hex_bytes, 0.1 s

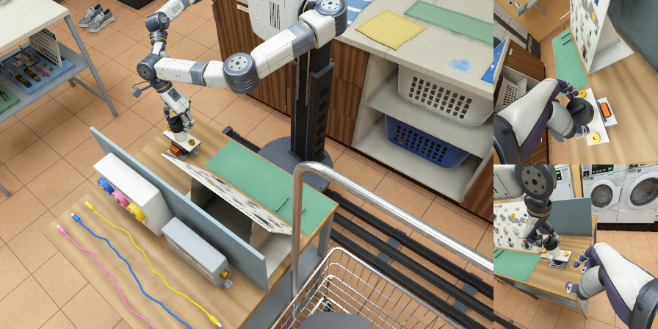R -378 963 1185, 54 71 -46, -65 0 -76, 22, tips 15 21 124, 15 72 125, 7 44 74, -10 41 66, -22 39 60. L -336 1003 974, -16 99 1, -85 -14 51, 68, tips 15 -5 124, 24 -88 125, 6 -88 126, -10 -40 66, -21 -39 60. Base. Camera 1146, -7 79 61, 100 8 0

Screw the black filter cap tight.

800800800800800800C6980080080080080080080080080080080080080080080080080080080080080067B7FA7827FF80987D80080087F7FF800800800800800800800800800
